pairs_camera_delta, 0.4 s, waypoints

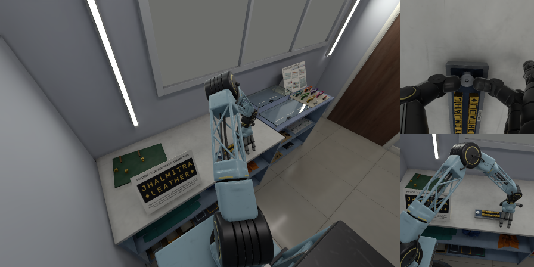R 316 68 1225, 0 73 69, 54 58 -61, 18, tips 0 -22 158, 30 103 173, 0 19 160, -30 102 174. Base. Camera 1731, 0 -72 -69

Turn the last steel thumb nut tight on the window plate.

position x=+2 y=+0 z=+1 rotation rx=+2.3 ry=-31.5 rz=-26.2 grip=+4 thumb thumb_x=+0 thumb_y=-2 thumb_z=+0 index index_x=+0 index_y=+3 index_z=-2 middle middle_x=+0 middle_y=+3 middle_z=+0 ring ring_x=+0 ring_y=+5 ring_z=-3 | base forward=+0 left=+0 turn_left=+0.0
